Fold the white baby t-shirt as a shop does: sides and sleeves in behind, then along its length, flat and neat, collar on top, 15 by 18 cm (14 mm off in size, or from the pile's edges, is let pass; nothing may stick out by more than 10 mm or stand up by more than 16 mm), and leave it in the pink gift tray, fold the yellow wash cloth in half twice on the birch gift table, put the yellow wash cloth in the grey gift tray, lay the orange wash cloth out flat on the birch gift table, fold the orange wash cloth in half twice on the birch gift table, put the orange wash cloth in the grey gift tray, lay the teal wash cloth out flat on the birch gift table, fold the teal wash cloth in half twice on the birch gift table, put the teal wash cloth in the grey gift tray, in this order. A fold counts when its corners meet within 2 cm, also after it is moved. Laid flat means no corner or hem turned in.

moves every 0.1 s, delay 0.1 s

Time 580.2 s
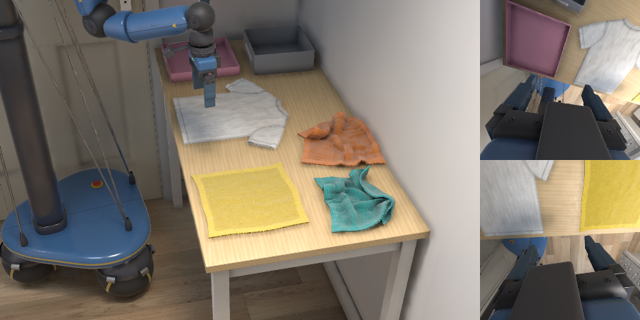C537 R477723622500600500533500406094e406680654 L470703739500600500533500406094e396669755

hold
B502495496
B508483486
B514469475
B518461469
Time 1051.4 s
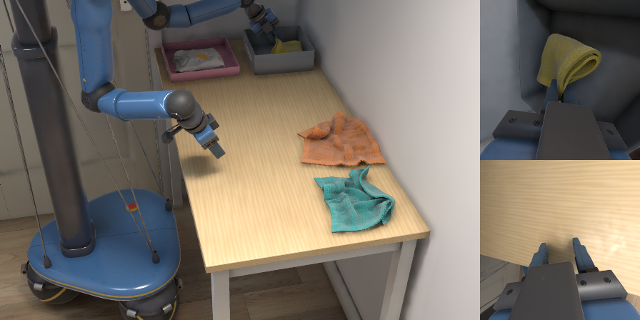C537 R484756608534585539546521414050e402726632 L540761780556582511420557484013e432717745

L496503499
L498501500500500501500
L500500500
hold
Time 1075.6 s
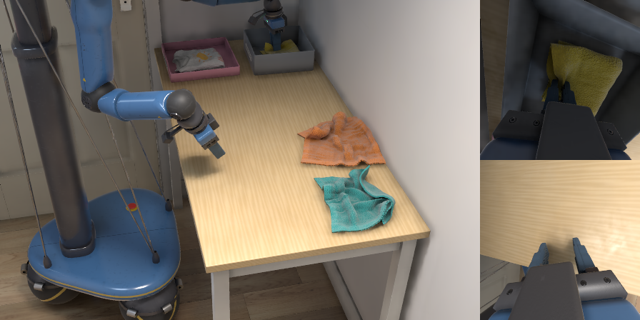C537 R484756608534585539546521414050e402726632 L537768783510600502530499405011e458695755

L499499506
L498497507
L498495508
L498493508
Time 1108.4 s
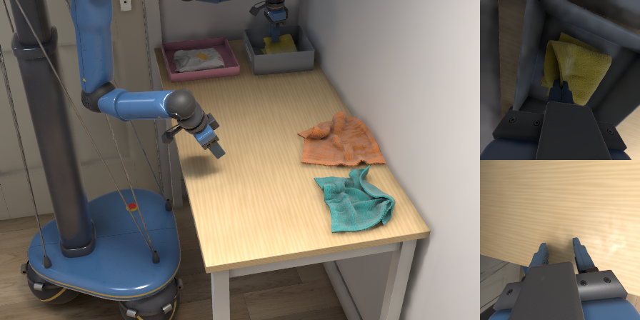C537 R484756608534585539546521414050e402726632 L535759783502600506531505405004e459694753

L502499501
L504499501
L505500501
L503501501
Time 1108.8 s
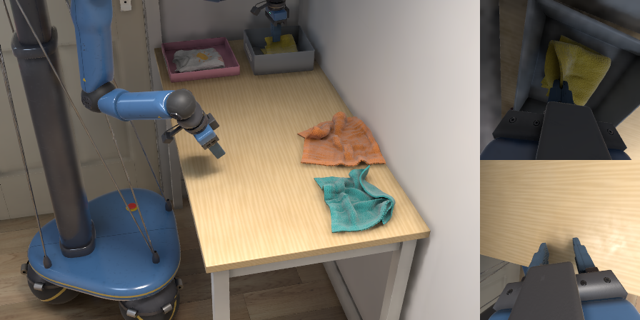C537 R484756608534585539546521414050e402726632 L537759783502600506531505405004e460693754

L502501502
L500503503
L499505504
L498508504
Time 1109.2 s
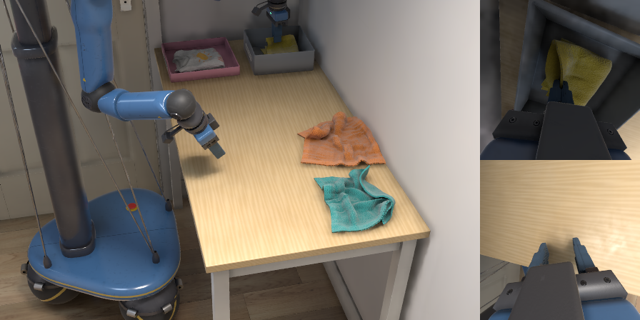C537 R484756608534585539546521414050e402726632 L537760784502600506532505405004e461691754

L499508504
L499508504
L499507503
L499506502
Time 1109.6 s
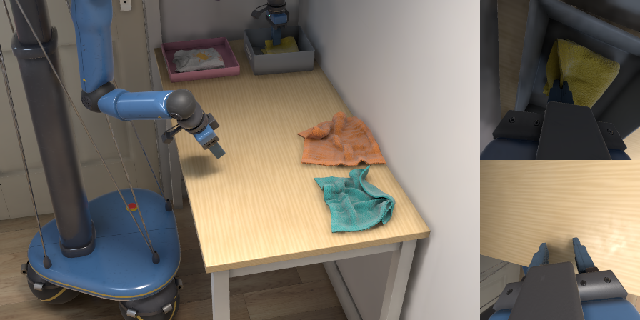C537 R484756608534585539546521414050e402726632 L537764786502600506532505405004e462690756

L499506502
L499504502
L499503501
hold
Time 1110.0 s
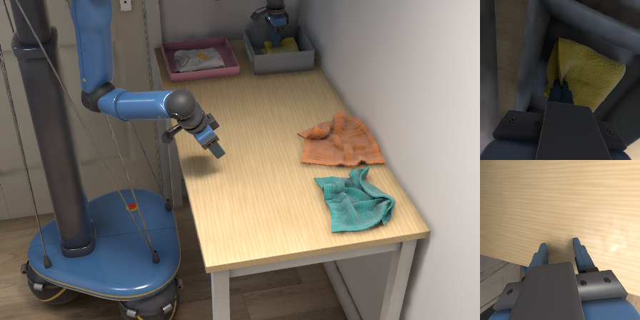C537 R484756608534585539546521414050e402726632 L537766787502600506531505405004e462689756

hold
L500500500
hold
hold
L499500500
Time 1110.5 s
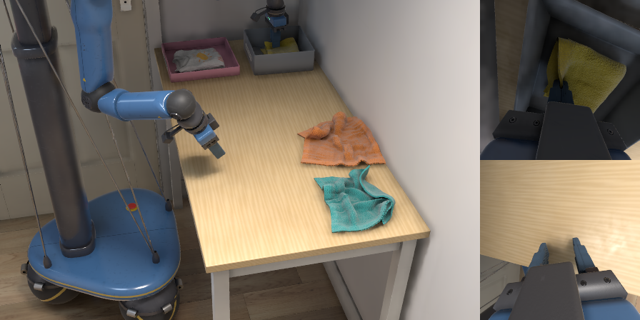C537 R484756608534585539546521414050e402726632 L537766787502600506531505405004e463688756

L498501499
hold
L499501499
hold
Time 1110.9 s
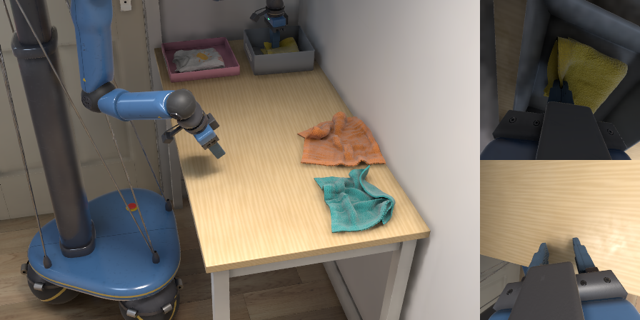C537 R484756608534585539546521414050e402726632 L536767787502600506531505405004e462689756

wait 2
L499500501500500500532
L499500502
L499500503
L499499504
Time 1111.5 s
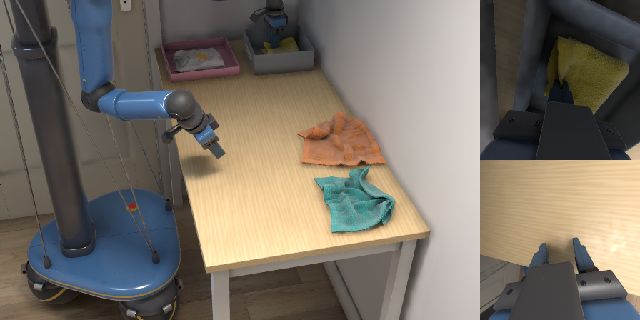C537 R484756608534585539546521414050e402726632 L536767787502600506531505405004e462689756

L499499504
L499498504
L499495504
L499492503
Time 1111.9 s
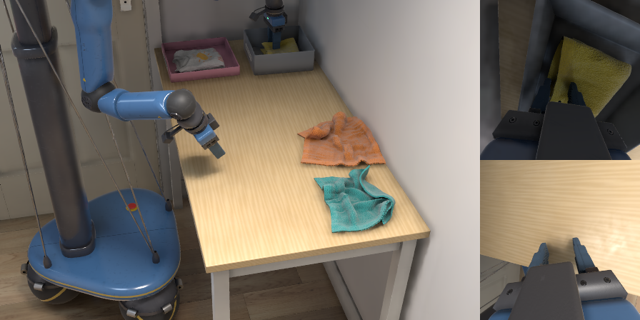C537 R484756608534585539546521414050e402726632 L535766789502600506531505405036e462689757

L500492501499501499500
L500492500498502498500
L500493500
L499494500498501499500
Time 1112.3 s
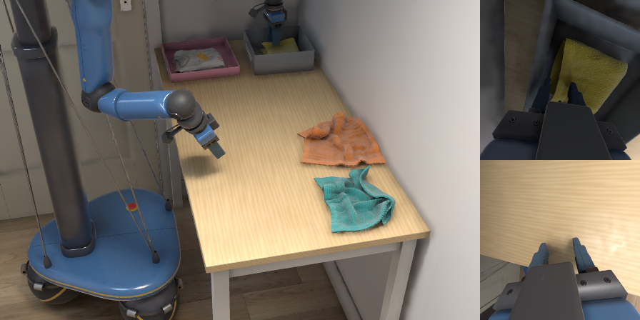C537 R484756608534585539546521414050e402726632 L535763789504600505530503405036e460691757

L500493499498502498500
L500493499498502498500
L500493499498501498500
L499493499499501498500
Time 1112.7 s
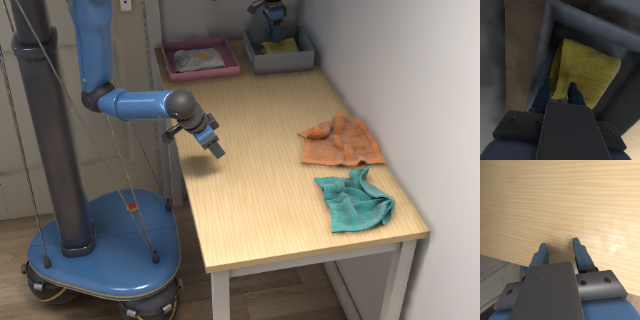C537 R484756608534585539546521414050e402726632 L535760789506600502528500404036e458693758

L498492499499501498500
L498492498
L498493497499500499500
L498494496499501498500
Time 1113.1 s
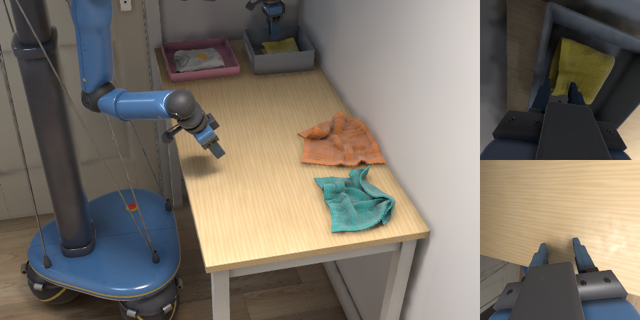C537 R484756608534585539546521414050e402726632 L535757788509600500527497404036e456696757

L498495498
L499496499
hold
hold
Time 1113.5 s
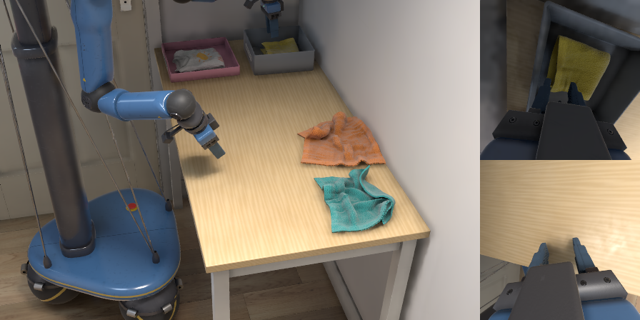C537 R484756608534585539546521414050e402726632 L534755788511599499526496403036e454698757

hold
R504498504499499500497 L498491499500502499504
R508496509498497500500 L495482498500505499500
R513493513497495500500 L493475496501508498500
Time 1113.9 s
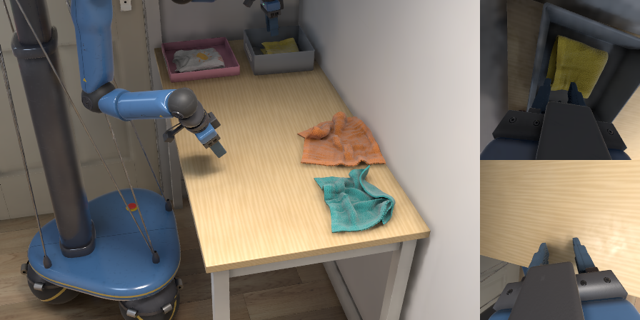C537 R485756610533586539547520414050e402726631 L534752787511599499524496403036e454698757

R516492517497493500500 L493472493502510498500
R519491521496492499497 L493479490502512498500
R521490523495492499500 L495487488501513499500
R522490525495492500496 L496494483500513499500
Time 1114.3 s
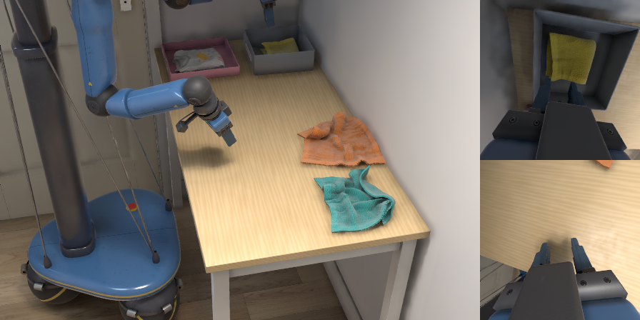C537 R493752618530588537556515419044e406727627 L530742784514599499508498400036e451702755

R522491525496492500500 L498496480500513499500
R521491525496491499500 L498497476501514500500
R520492525496491499500 L500497473501514500500
R520493525495492500500 L500497471501514499500
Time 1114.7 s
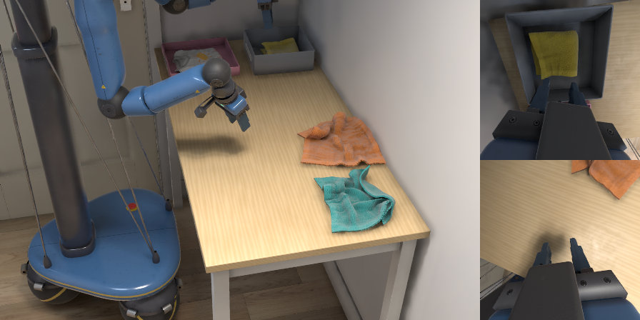C537 R504748630525591533568508427040e417727623 L530740773515599497484499401040e448705750

R520494525495492500500 L501498469501513499500
R519496526496491499500 L501499469500513500500
R519497526496491499500 L502499471500514500500
R519498527495491500500 L501500472500514499500
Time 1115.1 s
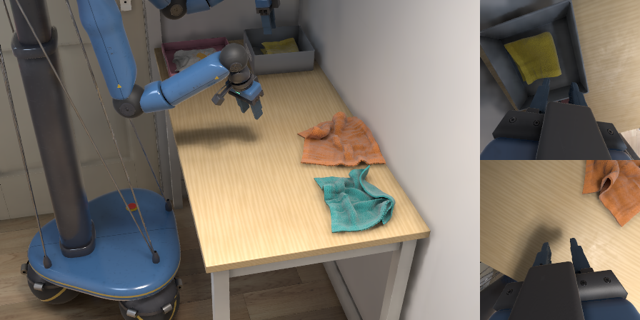C537 R511747640522593530576504435040e425726624 L530740761515599495467500406040e448707745

R518499528495491500500 L501501472500514499500
R517499527496490500500 L501501473501513499500
R517499527496490500500 L502501472501513499500
R517500528496490501500 L502502472500514500500
